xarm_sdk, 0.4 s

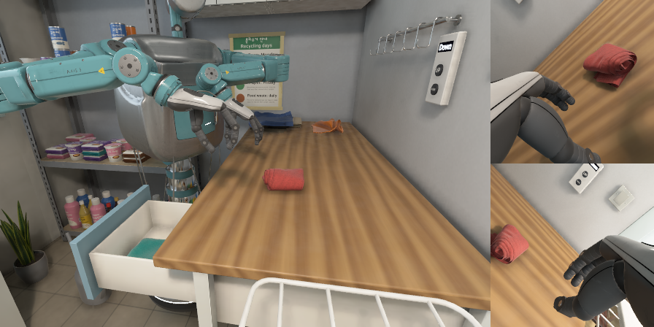R 506 -260 1007, 22 16 -96, 79 55 27, 28, tips 15 25 124, 21 68 126, 5 68 126. L 383 -26 942, 0 0 -100, -86 -51 0, 79, tips 15 0 124, 21 -93 126, 4 -94 126. Base. Camera 876 -645 1163, -58 74 -36, 79 61 -2
right.set_servo_cartesian([506.3, -260.4, 1006.9, 164.2, -0.2, 124.7])
right.set_gripper_position(245)
right.move_thumb(14.9, 25.2, 124.3)
right.move_index(21.0, 68.1, 125.6)
right.move_middle(4.6, 67.7, 125.7)
left.set_servo_cartesian([382.8, -26.0, 942.1, -179.8, 0.2, -59.4])
left.set_gripper_position(697)
left.move_thumb(14.9, 0.3, 124.4)
left.move_index(20.8, -93.3, 125.5)
left.move_middle(4.3, -93.6, 125.6)
base.move(0.0, 0.0, 0.0)

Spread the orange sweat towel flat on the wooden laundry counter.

right.set_servo_cartesian([506.1, -260.5, 1007.0, 164.1, -0.1, 124.7])
right.set_gripper_position(248)
right.move_thumb(15.0, 25.8, 124.4)
right.move_index(21.0, 67.5, 125.2)
right.move_middle(4.6, 67.9, 125.7)
left.set_servo_cartesian([382.4, -26.1, 942.3, -179.7, 0.3, -59.4])
left.move_thumb(15.6, 0.1, 124.4)
left.move_index(20.7, -93.2, 125.5)
left.move_middle(4.4, -94.1, 125.5)
base.move(-7.8, 12.1, 13.4)
